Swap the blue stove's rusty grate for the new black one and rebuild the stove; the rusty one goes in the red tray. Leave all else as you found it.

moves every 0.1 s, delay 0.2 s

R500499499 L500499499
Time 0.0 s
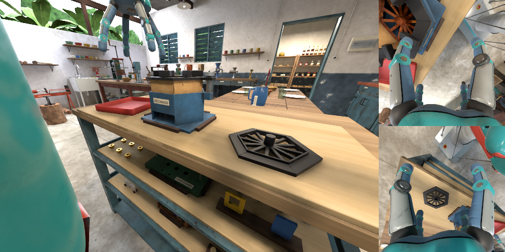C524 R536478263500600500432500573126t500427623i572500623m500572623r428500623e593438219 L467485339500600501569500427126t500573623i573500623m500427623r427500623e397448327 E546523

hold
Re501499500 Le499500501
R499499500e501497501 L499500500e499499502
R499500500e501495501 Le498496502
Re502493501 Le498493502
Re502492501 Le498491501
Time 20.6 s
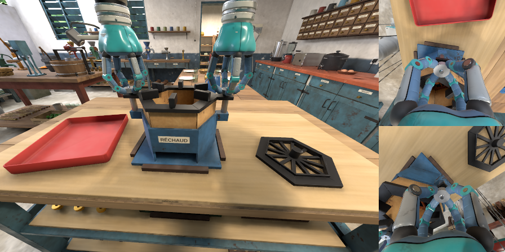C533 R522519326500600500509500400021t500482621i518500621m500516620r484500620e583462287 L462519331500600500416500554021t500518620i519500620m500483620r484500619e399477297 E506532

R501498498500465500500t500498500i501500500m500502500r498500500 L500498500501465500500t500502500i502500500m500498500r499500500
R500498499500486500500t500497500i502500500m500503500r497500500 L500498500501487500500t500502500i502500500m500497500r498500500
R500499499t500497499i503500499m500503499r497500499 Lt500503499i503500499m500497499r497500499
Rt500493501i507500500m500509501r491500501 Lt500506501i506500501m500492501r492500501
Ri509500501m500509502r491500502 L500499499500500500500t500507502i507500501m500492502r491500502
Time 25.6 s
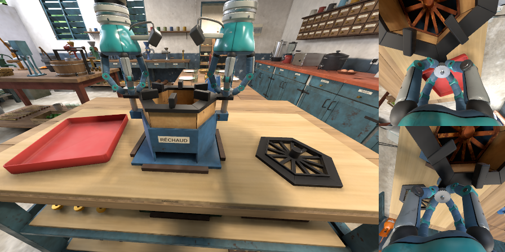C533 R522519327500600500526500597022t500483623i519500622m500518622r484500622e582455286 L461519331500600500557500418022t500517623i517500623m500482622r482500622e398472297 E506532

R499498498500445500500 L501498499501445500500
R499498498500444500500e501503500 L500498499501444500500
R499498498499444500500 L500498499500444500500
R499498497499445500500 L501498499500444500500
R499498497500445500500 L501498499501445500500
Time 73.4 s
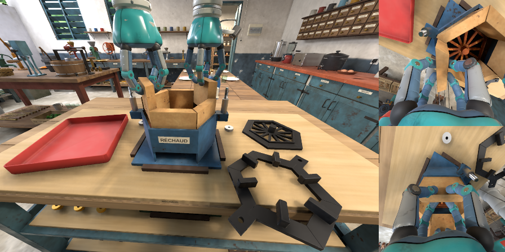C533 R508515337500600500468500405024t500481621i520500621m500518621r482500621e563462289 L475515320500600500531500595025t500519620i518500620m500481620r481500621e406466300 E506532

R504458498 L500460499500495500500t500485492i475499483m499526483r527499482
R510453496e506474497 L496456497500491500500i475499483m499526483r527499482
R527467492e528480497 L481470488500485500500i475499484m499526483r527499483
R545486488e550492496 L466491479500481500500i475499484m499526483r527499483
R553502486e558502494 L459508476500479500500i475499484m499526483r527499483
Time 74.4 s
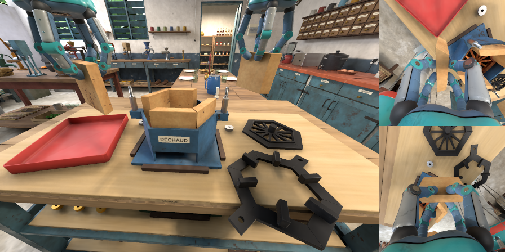C533 R540501330500600500468500405024t500481621i520500621m500518621r482500621e593453283 L452507308500600500483500599025t500519620i518500620m500481620r481500621e385459289 E506532

R550520487i472501481m501472481r526501483e539508477 L465529479499480501500i475498484m499526483r527498483
R549520487i472501481m501472481r526501483 L466531480499480501500i475498484m499526483r527498483
R548521487i472502481m501472481r526502483 L469534481500479500500i475498484m499526483r527498483
R548523488t500516492i472502481m501472481r526502483 L473536483500480500500i475498484m499526483r527498482
R547524488i472502481m501472481r526502483 L484537489500487500500i475498484m499526483r527498482
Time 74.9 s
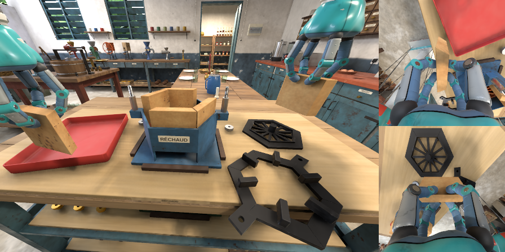C533 R568513323500600500468500405024t500481621i520500621m500518621r482500621e616458271 L432524297500600500446500584025t500520620i518500620m500481620r481500621e367463273 E506532

R546526488i472502481m501472481r526502483 L494535496500495500500i475498484m499526483r527498482
R545529489i472502481m501472481r526502483 L500527499500499500500i475498484m499527483r527498482
R542531490i472502481m501472481r526502483 L500518499i475498484m499527483r527498482
R532534492i472502481m501472481r526502483e510509486 L500508499i475498484m499527483r527498482
R521535494i472502481m501472481r526502483 Li475498484m499527483r527498482
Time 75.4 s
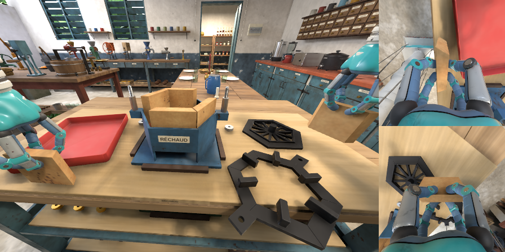C533 R593529317500600500468500405024t500481621i520500621m500518621r482500621e630464257 L426543294500600500433500574025t500520620i518500620m500481620r481500621e362470266 E506532

R510528497i472502481m501472481r526502483 Li475498484m499527483r527498482
R503519498i472502481m501472481r526502483 Li475497484m499527482r527498482
R500508498i471502481m502472481r526502483 Li475497484m499527482r527497482
Ri471502481m502472481r526502483 Li475497484m499527482r527497482
R500506497499501500500i471502481m502472481r526502483 Li475497484m499527482r527497482
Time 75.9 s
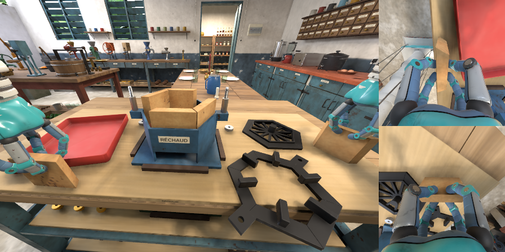C532 R601543316500600501468501405024t500481621i520500621m500518621r482500621e633470253 L426545294500600500433500574025t500520620i518500620m500481621r481500621e362472267 E506532

Ri471502481m502472481r526502483 Li475497484m498527482r527497482
R500506497i471502481m502472481r526502483 Li475497484m498527482r527497482
Ri471502481m502472481r526502483 Li475497484m498527482r527497482
Ri471502481m502472481r526502483 Li475497484m498527482r528497482
Ri471502481m502472481r526503483 Li475497484m498527482r528497482
Ri471503481m502472481r526503483 L501497501i475497484m498527482r528497482
Ri471503481m502472481r526503483 Li475497484m498527482r528497482
Ri471503481m502472481r526503483 L501498500i475497484m498527482r528497482
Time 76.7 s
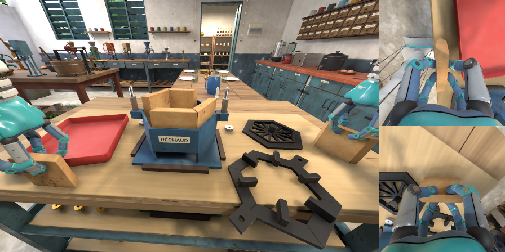C532 R601543316500600501467501405024t500481621i520500621m500518621r482500621e633470253 L426545294500600500433500574025t500520620i518500620m500481621r481500621e362472267 E506532

Ri471503481m502472481r526503483 Li475497484m498527482r528497482
Ri471503481m502472481r526503483 Lt500487494i475497484m498527482r528497482
R500504497i471503481m502472481r526503483 Li475497484m498527482r528497482
R500501497i471503481m502472481r526503483 Li475497484m498527482r528497482
Rt500508496i484502492m501485492r514502493 L501499500t500493497i486498493m499515492r515498492
Rt500499500i499500500m500499500r501500500 Lt500500499i499500500m500501500r501500500
Rt500498500i501500500m500501500r499500500 L500498499t500501500i502500500m500499500r499500500
Rt500497500i503500500m500503500r497500500 Lt500503500i503500500m500497500r497500500
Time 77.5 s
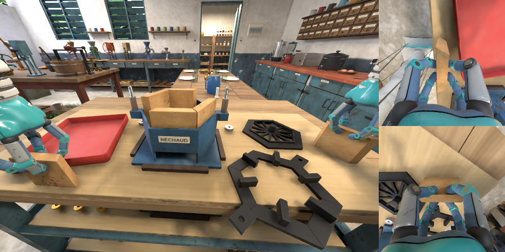C533 R601543316500600501467500406024t500480621i520500621m500518621r482500621e633470253 L427545294500600500433500574025t500520621i518500620m500481621r480500621e362472267 E506532

R500501498t500497500i504500500m500504500r496500500 Lt500503500i503500500m500497500r497500500
Rt500497500m500504500
Ri503500500r497500500 Li501500500
Lt500499500
R499491499t500496501i505500501m500505501r494500501 L500493499t500503501i505500501m500495501r495500501
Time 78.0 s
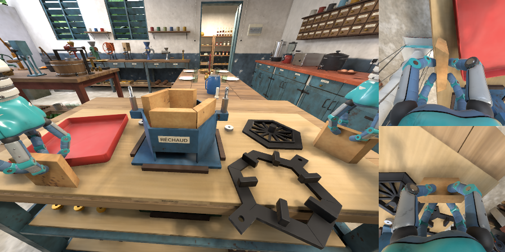C532 R601543316500600500467500406032t500476621i524500621m500522621r478500621e633470253 L427544294500600500433500574033t500524621i522500621m500478621r477500621e362472267 E506532

R499479499t500495501i505500501m500506501r494500501 L500482499t500505501i507500501m500494501r494500501
R492468500500503500500t500494501i505500501m500506501r494500501 L503470502500501500500t500506502i507500502m500493502r494500502
R479463500500509500500t500497501r496500501 L508462508500504500500t500505501i505500501r496500501
R466466500500513500500i502500501m500503501r497500501 L516462515500506500500t500503501i503500501m500497501r497500501
R456472500500515500500 L524467523500508500500m500498500
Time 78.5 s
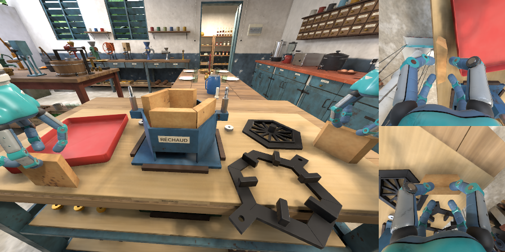C532 R600536316500600500465500406044t500471622i529500622m500528622r472500622e633467253 L427537294500600500433500575042t500528622i528500622m500472622r472500622e362469267 E506532

R450477501500516500500e481491524 L530471528500510500500
R449480501500516500500e478491525 L532473530500510500500i501500500m500499500
R448482500500516500500t500499500 L533476530501510500500e533499532
R447484499500516500500 L534478530500510500500e535496530
R447484500501517500500 L535479532501509500500
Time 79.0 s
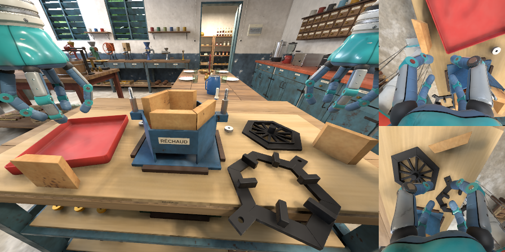C532 R576522316500600501441500419048t500469623i531500623m500531623r469500623e625462263 L441520307500600500446500584048t500531623i530500623m500469623r469500623e373466281 E506532

R448487500500517501500 L534483531500509500500
R446487500500516501500 L535484532501510500500
R446488500500516500500 L536487533501510500500
R446490500500516500500 L536494533501510500500
R446492500500516501500 L536502532501510500500
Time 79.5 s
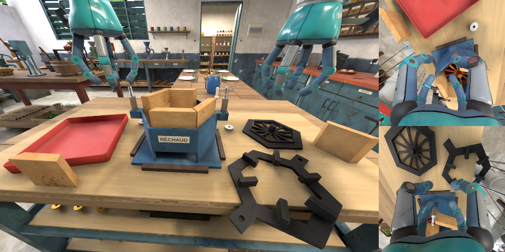C532 R547514317500600500420500441049t500468623i531500623m500531623r469500623e608459277 L460510324500600500462500593048t500531623i531500623m500469623r469500623e394464295 E506532

R446495500500516500500e455494515 L529513525501508500500
R446499500500516500500 L516523514501506500500
R453506499501515500500 L506523505500504500500
R467517499501512500500 L501512501
R483518499500507501500 L501503500
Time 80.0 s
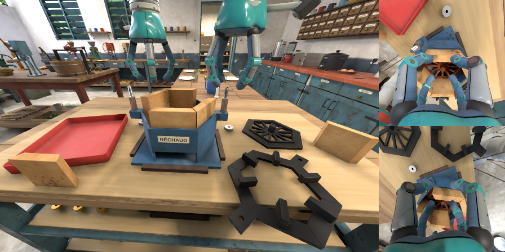C533 R517511317500600500405500467049t500468623i531500623m500531623r469500623e583457287 L476514339500600500478500598048t500531623i531500623m500469623r469500623e414466302 E506532

R493511499500503501500
hold
hold
hold
hold
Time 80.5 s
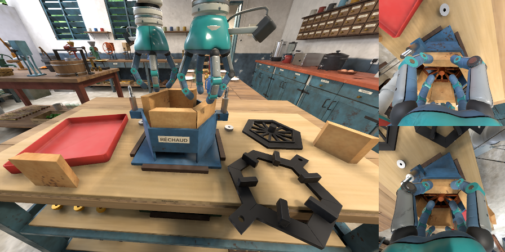C533 R507518317500600500402500479049t500468623i531500623m500531623r469500623e574461288 L476518339500600500480500598048t500531623i531500623m500469623r469500623e415468302 E506532

hold
hold
L499499498
hold
hold
L500498499
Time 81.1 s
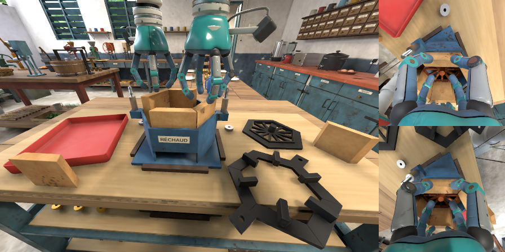C532 R508518317500600500402500479049t500468623i531500623m500531623r469500623e574461288 L476518339500600500479500598048t500531623i531500623m500469623r469500623e414468302 E506532

hold
R500501499i499500500m500499500 L500500499r501500500
R500510501500501500500t500505499i491500498m500491498r508500498 L500510499500501500500t500495499i492500498m500508498r508500498
R499520502t500503500i496500500m500496500r503500500 L501520499500502500500t500497500i497500500m500503500r503500500
R499521502500501500500t500504500i496500500m500496500r504500500 L501520500t500496500i496500500m500504500r504500500
R500517500t500500501i499500500m500499500 L501515500t500497499i496500499m500505499r505500499
R500508499t500509497i487500495m500487495r513500495 L500508499t500487495i481500493m500519493r519500492
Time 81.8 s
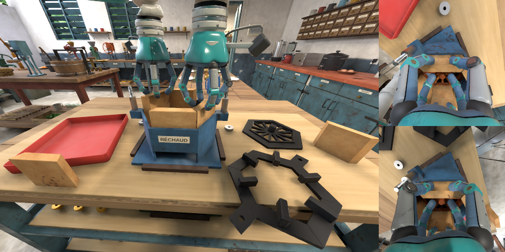C532 R507524318500600500402500480041t500472623i526500623m500526623r473500622e574464289 L476524339500600499481500598041t500528623i527500622m500473622r473500622e415471302 E506532

Rt500502500i499500500m500500501r501500500 Lt500478490i470500484m500530484r530500483
Rt500507498i490500497m500490497r510500497 Lt500479489i471500483m500528483r529500483
Rt500511495i482500492m500483492r516500493 Lt500487494i480500490m500519490r519500490
Lt500487493i479500489m500520489r520500489
Rt500510495i482500491m500483491r516500492 Lt500486493i478500488m500521488r521500488
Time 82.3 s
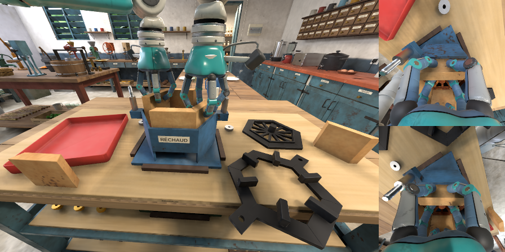C533 R507528318500600500402500481030t500477622i521500622m500521622r480500621e573467289 L476528339500600500481500598026t500520620i520500620m500481620r482500620e415473302 E506532

R500498499t500511495i481500489m500482490r517500491 Lm500522487
R500497499i480500489m500481490 L500496499t500485492i477500487r522500487
R500492499i479500488m500481489r518500490 L500491499i476500486m500523486
R500485499t500512494m500480489 L500485499t500484492m500524486r523500486
R500479499i478500487r519500489 L500479499
R500475499t500513493i476500486m500478487r521500488 L500476499t500483491i475500485m500525484r524500485
R500475499t500515492i474500483m500475484r523500485 L500476499
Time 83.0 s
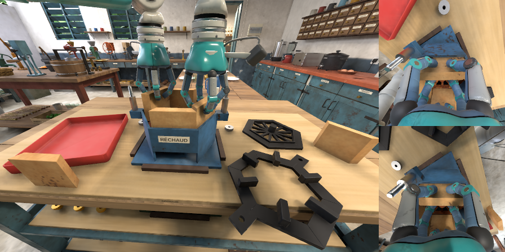C533 R507525318500600500402500481025t500480621i520500621m500519621r482500620e574466289 L477525339500600500481500598026t500520621i520500620m500481620r482500620e415472302 E506532

R500479498t500516491i472500482m500474483r525500484e500487499 L500478499
R500486499e500489499 L500486499
Re499497500
hold
hold
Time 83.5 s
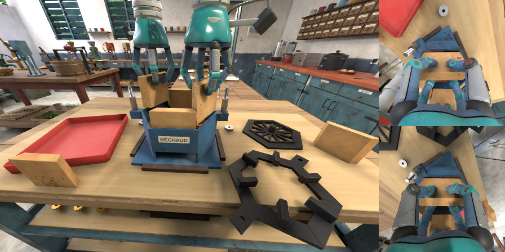C533 R508515318500600500402500481025t500480620i520500621m500519621r482500620e574459288 L476515340500600500481500598025t500520621i520500620m500481620r482500620e415466302 E506532

R500484498 L500485499
R500469498501499500500 L499472500501501500500
R505457500501494500500 L496462505501506500500
R512453503500489500500 L490462512500512500500
R527461508500484499500 L482481525500519500500
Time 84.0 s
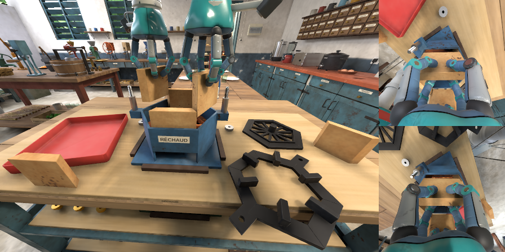C533 R508509318500600500402500480025t500480620i520500621m500519621r482500620e574456288 L476509340500600500482500598025t500520621i520500620m500481620r482500620e415463302 E506532

R542476512500480499500e529489493 L475504535500525500500
R548497515499478500500e535501493 L473521536500527500500
R549514515499477500500e534512494 L476530532500527500500
R542528512500477500500e531519494 L479537527500527501500
R535536509501478500500 L483541522500527500500
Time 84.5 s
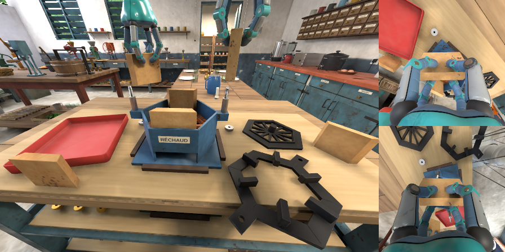C533 R524495324500600500413500451025t500480620i520500621m500519621r482500620e585450285 L466505354500600500519500598025t500520621i520500620m500481620r482500620e416461302 E506532

R528543507500478500500 L487545516500527500500
R522547505500478499500 L491546511501527500500
R515551503500478499500 L495544506501522500500
R509551502500479500500t500515492i472501481m501474483r525501484 L498539502500515500500
R505549500500481500500 L499529499500508500500
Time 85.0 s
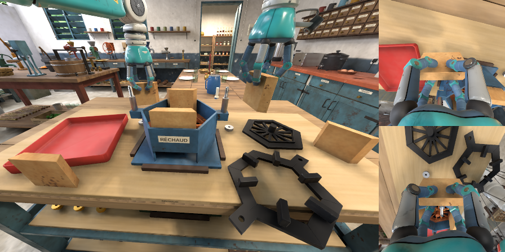C533 R543516329500600500441500419025t500480620i520500621m500519621r482500620e598463282 L458529366500600500564500577025t500520621i520500620m500481620r482500620e422473303 E506532

R502543499501485500500e499520499 L499518499
R500532499501492500500 L500507499501501500500
R500520499
R499509498
Ri472501481m501474483r525501484 Lt500484492m500526483r525500484
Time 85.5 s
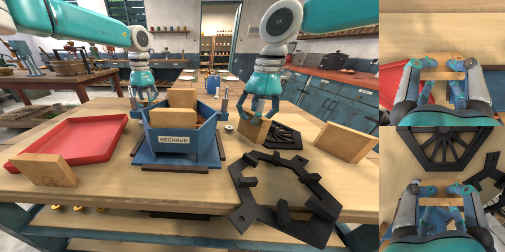C533 R546542330500600500467500405025t500480620i520500621m500519621r482500620e598476282 L457545367500600500574500567025t500520621i520500620m500481620r482500620e425481302 E506532

Ri472501481m501474483r525501484
Ri472501481m501474483r525501484
R501498499t500511495i478501487m501479488r520501489 L500498499t500488494i481500490m500520488r519500489
Rt500504499i492500497m500492497r507500497 Lt500496498i493500497m500507497r507500497
R500498499t500499500i501500500m500501500r499500500 Lt500501500i501500500m500499500r499500500
Rt500498500i502500500m500502500r498500500 Lt500502500i502500500m500498500r498500500
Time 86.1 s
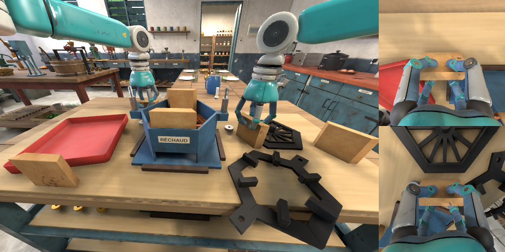C533 R545545330500600500467501405025t500480620i520500621m500519621r482500620e598478282 L457545367500600500574500567026t500520621i520500620m500481620r482500620e425481302 E506532

Rt500497500i503500500m500503500r497500500 Lt500503500i503500500m500497500r497500500
Lt500502500
Ri502500500m500502500r498500500
Rt500499499
R500497499t500498500i504500500m500504500r496500500 L500497498t500502500i502500500m500498500r498500500
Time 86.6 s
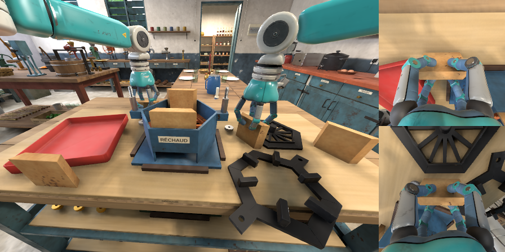C533 R545545330500600500467501406032t500476621i523500621m500522621r479500621e598478282 L457544367500600500574500567032t500524621i523500621m500478621r479500620e425481302 E506532

R500487499t500495501i505500501m500506501r494500501 L500486499
R500474499t500494502i506500501m500507501r493500502 L500472499
R500462499500502500500t500496502r494500502 L506460495i502500501m500497501r497500501
R499454498500505500500t500497501i503500501m500504501 L514454491t500502501i504500501m500495501r495500501
R495451497500508500500i502500501r497500501 L525457486t500504502i504500502m500494502r494500502
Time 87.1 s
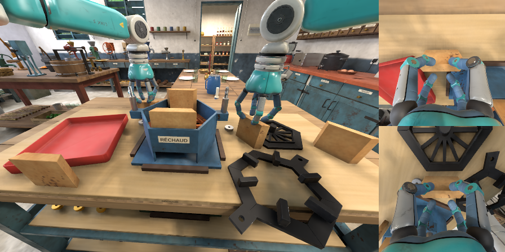C533 R545538330500600501467501406043t500471622i528500622m500528622r473500622e599475282 L457537367500600500574500567036t500526621i525500621m500476621r477500620e424478303 E506532

R489451495500509500500 L535462481i504500502r494500502
R477458490500509500500e488477504 L541469478t500503501i503500501m500496501
R466467486500510500500e481479506 L543474477r497500501
R459476484500510500500 L545481475t500501500
R456483482500509500500 L544488476t500501500i501500500
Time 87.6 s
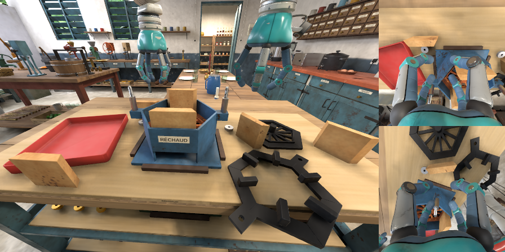C532 R538514327500600501453501412048t500469623i531500623m500531623r469500623e597462283 L474517358500600500574500567047t500530623i530500623m500470623r470500623e425467304 E506532

R454489481500509500500 L536503481500501500500
R453494481500509500500 L524514487
R452498481500509501500 L511514492
R453503481500510501500 L504505497
R454507481500510500500e462500503 L501500499
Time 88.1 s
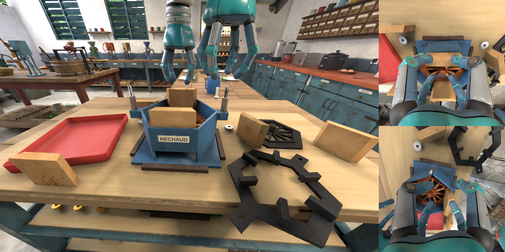C532 R513507318500600500438500421048t500469623i531500623m500531623r469500623e581457287 L493517348499600500575500566049t500531623i531500623m500469623r469500623e436466303 E506532

R457512482500509500500
R467519487500507500500
R480523492500505501500
R492516496500503501500
R497505498
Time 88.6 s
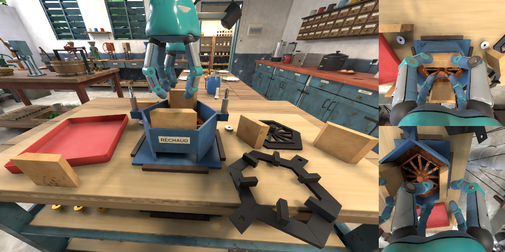C532 R492515310500600500426500432048t500469623i531500623m500531623r469500623e562460289 L493518348500600500575500566049t500531623i531500623m500469623r469500623e437467303 E506532

R499500498
hold
hold
hold
R500510499500501500500i499500500r501500500 L500510498500499500500
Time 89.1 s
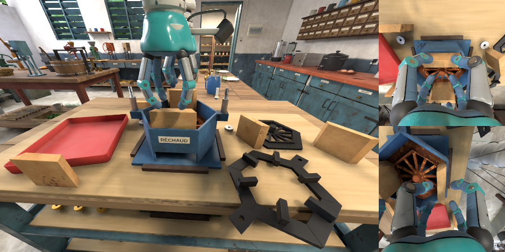C532 R490519309500600500425500434048t500469623i531500623m500531623r469500623e560463289 L493518348500600500575500566049t500531623i531500623m500469623r469500623e437467303 E506532

R500522499t500505499i492500498m500493498r508500498 L500520498500498500500t500495498i492500498m500507498r508500498
R500523499t500502500i496500500m500497500r504500500 L500521498t500497500i497500500m500502500r503500500
R499516499t500504500i496500500m500496500r504500500 L500515499t500496500i496500500m500504500r504500500
R499507499t500503500i495500499m500496500r505500499 L500508498t500498501m500502501r501500501
Rt500513495i481500492m500482493r519500492 Lt500492498i488500496m500512497r512500496
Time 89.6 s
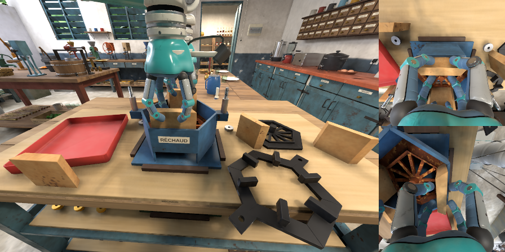C533 R490527309500600500424500434042t500472622i526500623m500527622r474500623e560467289 L493526348500600500574500567042t500528622i527500622m500472622r473500622e436471303 E506532

Rt500502500i496500499m500497500r504500499 Lt500499501i499500501m500501501r501500501
Rt500507498i489500496m500489496r511500496 Lt500494498i491500497m500508497r509500497
R500499499t500513494i481500490m500481490r521500489 Lt500490496i485500494m500514494r515500494
Rt500520490i472500483m500472483r529500482 Lt500487494i482500491m500517491r518500491
Rt500518490 Lt500492496i487500494m500511495r512500494
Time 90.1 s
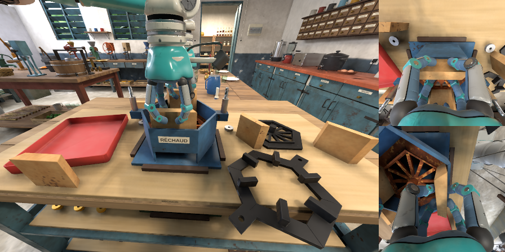C532 R490528309500600500424500434028t500478621i519500621m500520621r480500621e560468289 L493528348500600500574500567031t500523622i522500622m500479621r479500622e436472303 E506532

R500497499m500474484 L500496499t500491496i485500493m500513494r514500493
R500492499 L500491499t500489494i482500490m500516492r517500491
R500486499 L500485499t500488494i481500490m500517491
R500479499 L500479499r518500490
R500475499e500484500 L499475499t500487494i479500488m500519490r520500489e499493500
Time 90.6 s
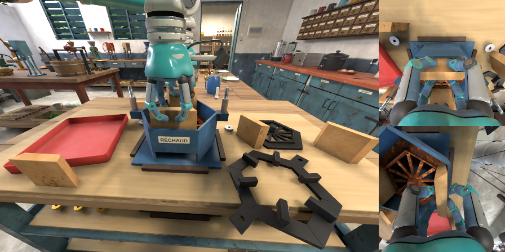C533 R490527309500600500424499434025t500480621i518500621m500519621r481500621e560468289 L493526347500600500574500567026t500520621i520500621m500481620r482500621e437472303 E506532

R500475498 L499475499t500485492i476500485m500522487r523500486e498491499
R500479498 L499479499t500483491i473500483m500525485r525500484
R500487499 L500486499
hold
hold
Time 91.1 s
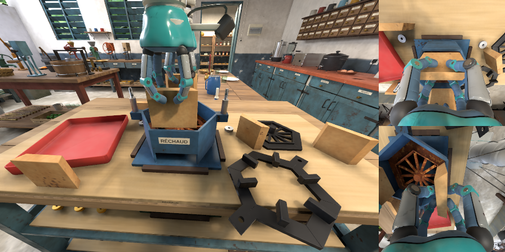C532 R490517309500600500425500434025t500480621i518500621m500519621r481500621e560462289 L493516348500600500574500567025t500520621i520500621m500481620r482500621e436467303 E506532

R499497499
R501496498 L500495498
R506489498501498500500 L499486496
R515483497500495500500 L496475493
R530486495500490500500 L489468484
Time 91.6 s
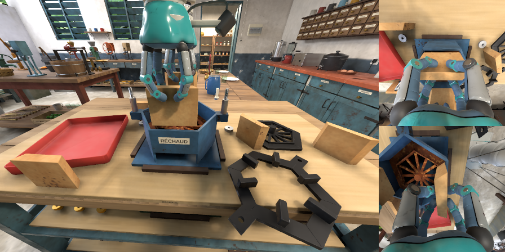C533 R491516309500600500425500434025t500480621i518500621m500519621r481500621e560461288 L493515347500600500574500567025t500520621i520500621m500481620r482500621e436467303 E506532

R544493494500487499500 L481466473
R550498493500485499500 L475471466
R551502493500484500500 L472478462
R552505493500484500500 L470485459
R552506493500485500500e548502485 L469491458
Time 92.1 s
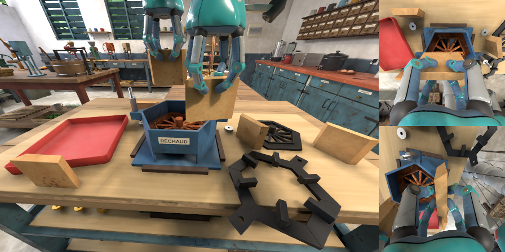C533 R511512307500600500441500419025t500480621i518500621m500519621r481500621e578460288 L484500335500600501574500567025t500520621i520500621m500481620r482500621e423460303 E506532

R551507494500485500500 L469498457499500500500
R551508494500484499500 L469504457
R550509494500484499500 L470511459
R550511493500485500500 L472519461
R550512493499485500500 L475526465e467509484
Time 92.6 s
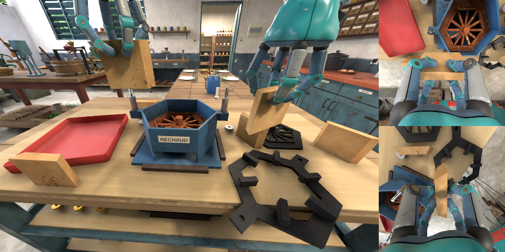C533 R539516304500600501467501405025t500480621i518500621m500519621r481500621e605461279 L467498313500600501574500567025t500520621i520500621m500481620r482500621e401459298 E506532

R550513493499484499500 L478532469499500499500
R549515494500484499500 L482539475
R547518494500485500500t500516492i474501483m499474484r528501482e529502468 L486543480
R546522494500485500500e525502469 L490545485
R543526494500485500500i474501483m499474484r528501482e521505472 L493547489
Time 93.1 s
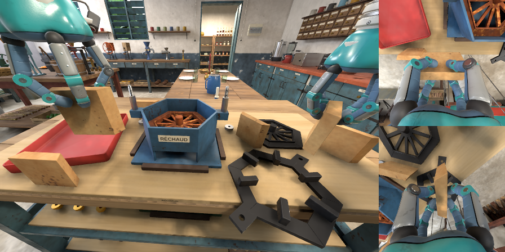C532 R567525301500600500496500400025t500480621i518500621m500519621r481500621e625464263 L455516298500600500574500567025t500520621i520500621m500481620r482500621e384466290 E506532

R530530496500487500500i474501483m499474484r528501482e513509482 L496544493
R517532498500490499500t500516491i474501483m499474483r528501482 L499537497
R507526499500494499500i474501483m499474483r528501482 L500527499
R502516499i474501483m499474483r528501481 L500516500
R500507498i474501483m499474484r528501482 L500507498
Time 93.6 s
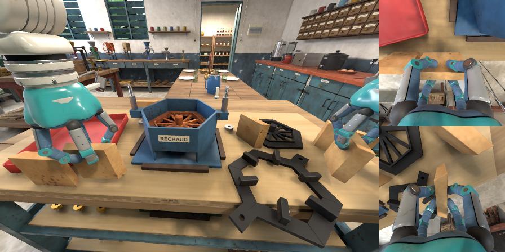C533 R583541299500600500519500402025t500480621i518500621m500519621r481500621e634468251 L453540294500600500574500567025t500520621i520500621m500481620r482500621e381479286 E506532

Ri474501483m499474484r528501482
Ri474501483m499474484r528501482
Ri474501483m499474483r528501481
R499499499t500512494i479501488m499480488r522501487 L500499499t500487494i479499488m501520489r520499489
Rt500504498i493500497m500493497r508500497 Lt500496498i492500497m500507497r507500497
R500499499500500501500t500499500i501500500m500501500r499500500 Lt500501500i501500500m500499500r499500500
Rt500498500i502500500m500502500r498500500 Lt500502500i502500500m500498500r498500500
